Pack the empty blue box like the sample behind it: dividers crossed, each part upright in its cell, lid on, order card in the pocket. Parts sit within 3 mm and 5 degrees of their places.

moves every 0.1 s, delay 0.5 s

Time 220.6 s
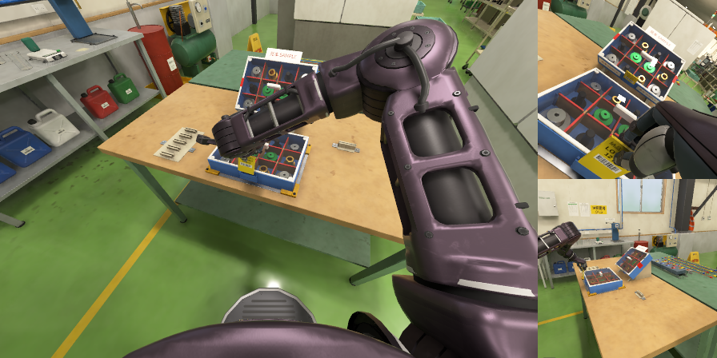C552 R484595348489599512534493594000t513533604i520543606m506544606r491536547l482535543e541522310 E500552

R501508500
R502507499500500499500
R502506499499500499500t503514495m499493496
R499506500498500497500
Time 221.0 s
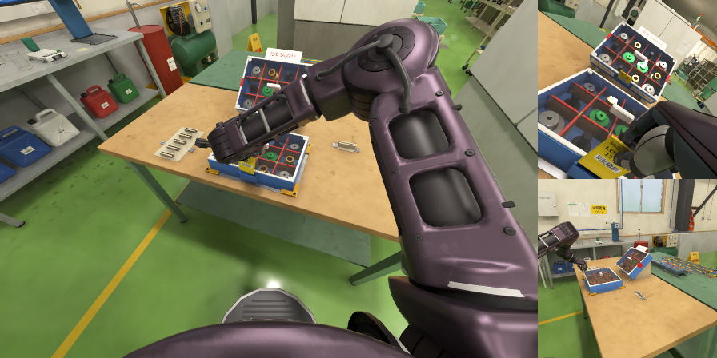C552 R484598350493598520542485590000t513533604i520543606m506544606r491536547l482535543e535523310 E500552

R496507501497500495500e494511503
R493508502496500493500e490514503
R493509502495500493500e490516503
R494510502496500495500e492515503
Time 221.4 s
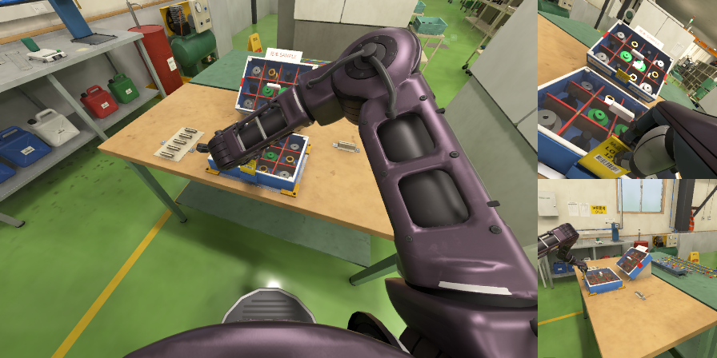C552 R485600350494598520542485589000t513533604i520543606m505544606r491536547l482535543e534525311 E500552

R497510500497500496500e495515503
R498506500
R499503499
hold
